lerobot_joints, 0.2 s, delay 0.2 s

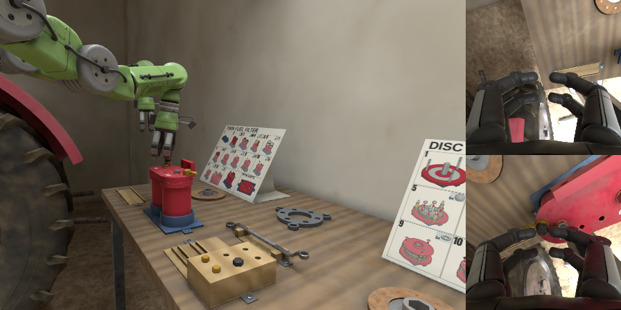R joints -35 20 35 46 139 132 -74, 481 117 971, -12 6 -99, -48 -88 0, 18, tips 18 -17 131, 18 17 131, -18 16 130, -18 -17 130. L joints 30 16 51 41 52 -137 98, 529 458 1032, 0 0 -100, -24 -97 0, 15, tips 19 15 131, 18 -16 131, -18 -15 131, -18 16 131. Torso joints 837. Base. Camera 195 -734 1109, 54 83 -14, 84 -54 2
{"right_j1.pos": -34.6, "right_j2.pos": 19.8, "right_j3.pos": 34.9, "right_j4.pos": 46.4, "right_j5.pos": 138.9, "right_j6.pos": 132.2, "right_j7.pos": -73.7, "right_grip.pos": 14, "right_thumb_x.pos": 18.1, "right_thumb_y.pos": -17.3, "right_thumb_z.pos": 130.6, "right_index_x.pos": 18.4, "right_index_y.pos": 16.8, "right_index_z.pos": 130.7, "right_middle_x.pos": -18.4, "right_middle_y.pos": 16.3, "right_middle_z.pos": 130.3, "right_ring_x.pos": -18.4, "right_ring_y.pos": -16.9, "right_ring_z.pos": 130.4, "left_j1.pos": 30.2, "left_j2.pos": 15.8, "left_j3.pos": 51.0, "left_j4.pos": 40.6, "left_j5.pos": 52.1, "left_j6.pos": -137.3, "left_j7.pos": 98.2, "left_grip.pos": 12, "left_thumb_x.pos": 18.7, "left_thumb_y.pos": 15.5, "left_thumb_z.pos": 130.7, "left_index_x.pos": 18.4, "left_index_y.pos": -15.5, "left_index_z.pos": 131.0, "left_middle_x.pos": -18.4, "left_middle_y.pos": -15.4, "left_middle_z.pos": 130.6, "left_ring_x.pos": -18.4, "left_ring_y.pos": 15.7, "left_ring_z.pos": 130.8, "t1.pos": 837.3, "forward.pos": 0.0, "left.pos": 0.0, "turn_left.pos": 0.0}

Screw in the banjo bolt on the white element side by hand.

{"right_j1.pos": -35.9, "right_j2.pos": 20.0, "right_j3.pos": 43.2, "right_j4.pos": 33.5, "right_j5.pos": 133.0, "right_j6.pos": 132.1, "right_j7.pos": -128.6, "right_grip.pos": 14, "right_thumb_x.pos": 18.1, "right_thumb_y.pos": -17.5, "right_thumb_z.pos": 130.3, "right_index_x.pos": 18.4, "right_index_y.pos": 17.0, "right_index_z.pos": 130.5, "right_middle_x.pos": -18.4, "right_middle_y.pos": 16.1, "right_middle_z.pos": 130.2, "right_ring_x.pos": -18.4, "right_ring_y.pos": -16.9, "right_ring_z.pos": 130.4, "left_j1.pos": 30.2, "left_j2.pos": 15.8, "left_j3.pos": 51.0, "left_j4.pos": 40.6, "left_j5.pos": 52.1, "left_j6.pos": -137.4, "left_j7.pos": 98.2, "left_grip.pos": 12, "left_thumb_x.pos": 18.7, "left_thumb_y.pos": 15.9, "left_thumb_z.pos": 130.7, "left_index_x.pos": 18.4, "left_index_y.pos": -15.6, "left_index_z.pos": 130.9, "left_middle_x.pos": -18.4, "left_middle_y.pos": -14.7, "left_middle_z.pos": 130.6, "left_ring_x.pos": -18.4, "left_ring_y.pos": 15.8, "left_ring_z.pos": 130.8, "t1.pos": 837.3, "forward.pos": 0.1, "left.pos": -0.1, "turn_left.pos": 0.0}
